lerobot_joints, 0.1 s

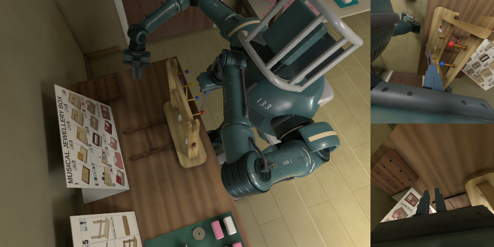R joints 89 78 -96 104 93 -66 -48, 459 -380 146, 24 19 -95, -93 32 -17, 14. L joints 126 11 -81 119 113 -75 22, 246 -77 358, 17 -27 -95, 99 2 17, 0. Torso joints 366. Base. Camera 455 363 1097, -12 -42 -90, -95 31 -2
{"right_j1.pos": 89.3, "right_j2.pos": 78.5, "right_j3.pos": -95.9, "right_j4.pos": 103.5, "right_j5.pos": 92.8, "right_j6.pos": -66.3, "right_j7.pos": -48.5, "right_grip.pos": 13, "left_j1.pos": 125.7, "left_j2.pos": 10.6, "left_j3.pos": -80.6, "left_j4.pos": 118.8, "left_j5.pos": 113.2, "left_j6.pos": -75.0, "left_j7.pos": 22.4, "left_grip.pos": 0, "t1.pos": 365.8, "forward.pos": 0.0, "left.pos": 0.0, "turn_left.pos": 0.0}

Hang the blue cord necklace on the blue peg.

{"right_j1.pos": 89.3, "right_j2.pos": 78.5, "right_j3.pos": -95.9, "right_j4.pos": 103.5, "right_j5.pos": 92.8, "right_j6.pos": -66.3, "right_j7.pos": -48.5, "right_grip.pos": 13, "left_j1.pos": 125.7, "left_j2.pos": 10.6, "left_j3.pos": -80.6, "left_j4.pos": 118.9, "left_j5.pos": 113.3, "left_j6.pos": -75.0, "left_j7.pos": 22.4, "left_grip.pos": 0, "t1.pos": 365.8, "forward.pos": -0.1, "left.pos": 0.0, "turn_left.pos": 0.0}
